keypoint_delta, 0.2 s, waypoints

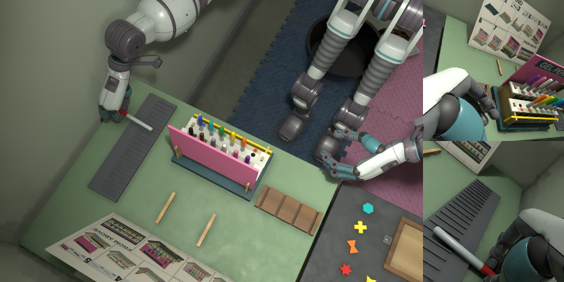R -290 1123 547, -7 100 3, -48 -1 -88, 8, tips 22 41 154, 30 70 155, 6 68 155. L 308 983 378, -65 47 60, 51 -31 80, 40, tips 21 -28 153, 30 -88 155, 6 -88 154. Camera 1147, -1 93 37, 100 1 0

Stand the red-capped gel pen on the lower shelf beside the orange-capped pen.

R500498500496500493504500507t502524492i499484495m501496497 L500500500502499504498501496t500501500i500500500m500500500
